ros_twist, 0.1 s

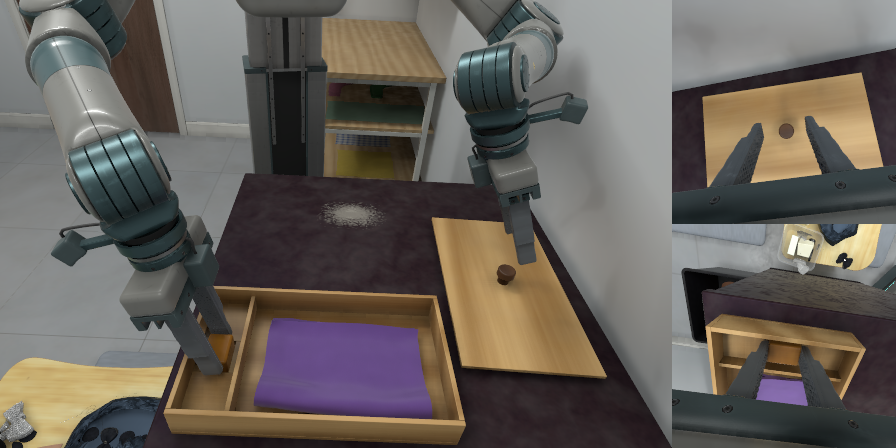R 801 -201 34, 5 20 -98, -97 23 0, 44. L 741 252 101, 11 39 -91, 96 -28 0, 61. Base. Camera 1153 -139 497, -77 19 -61, 21 98 4

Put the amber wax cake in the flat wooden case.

right_twist: {linear: {x: -0.001, y: 0.002, z: 0.008}, angular: {x: 0.02, y: 0.02, z: 0.00}}
right_gripper: {position: 0.062}
left_twist: {linear: {x: 0.001, y: 0.000, z: -0.101}, angular: {x: 0.00, y: 0.00, z: 0.00}}
left_gripper: {position: 0.056}
cmd_vel: {linear: {x: 0.000, y: 0.000}, angular: {z: 0.00}}
